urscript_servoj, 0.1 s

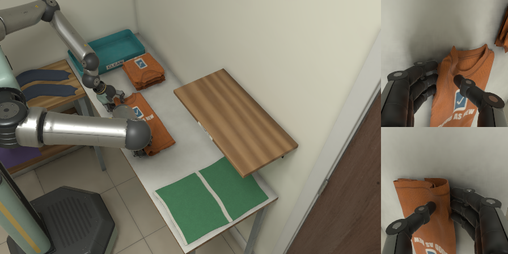R joints 80 32 -123 108 -46 -42 -22, 493 -151 791, 40 0 -92, -92 0 -40, 22, tips 0 -23 145, 23 20 147, 0 17 147, -23 17 147. L joints 74 33 -114 106 -52 -44 -24, 500 141 791, 40 1 -92, 92 1 40, 23, tips 0 24 145, 23 -20 147, 0 -16 146, -23 -18 147. Torso joints 794. Base. Camera 151 -1064 2130, 33 53 -78, 85 -53 1
servoj([1.3969, 0.5586, -2.1478, 1.8930, -0.8047, -0.7361, -0.3783]) # right
rq_move(210) # right
set_thumb([0.000, -0.023, 0.145]) # right
set_index([0.023, 0.020, 0.147]) # right
set_middle([0.000, 0.017, 0.147]) # right
set_ring([-0.023, 0.017, 0.147]) # right
servoj([1.2967, 0.5730, -1.9916, 1.8526, -0.9025, -0.7619, -0.4169]) # left
rq_move(209) # left
set_thumb([0.000, 0.024, 0.145]) # left
set_index([0.023, -0.020, 0.147]) # left
set_middle([0.000, -0.016, 0.146]) # left
set_ring([-0.023, -0.018, 0.147]) # left
set_torso([0.794])
set_base([0.000, 0.000, 0.0000])

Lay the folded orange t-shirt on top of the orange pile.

servoj([1.3979, 0.5603, -2.1428, 1.9029, -0.8210, -0.7290, -0.3660]) # right
rq_move(171) # right
set_thumb([0.000, -0.030, 0.145]) # right
set_index([0.023, 0.027, 0.147]) # right
set_middle([0.000, 0.029, 0.146]) # right
set_ring([-0.023, 0.028, 0.147]) # right
servoj([1.2956, 0.5741, -1.9877, 1.8607, -0.9171, -0.7542, -0.4053]) # left
rq_move(173) # left
set_thumb([0.000, 0.030, 0.145]) # left
set_index([0.023, -0.027, 0.147]) # left
set_middle([0.000, -0.029, 0.147]) # left
set_ring([-0.023, -0.027, 0.147]) # left
set_base([0.000, 0.000, -0.0001])
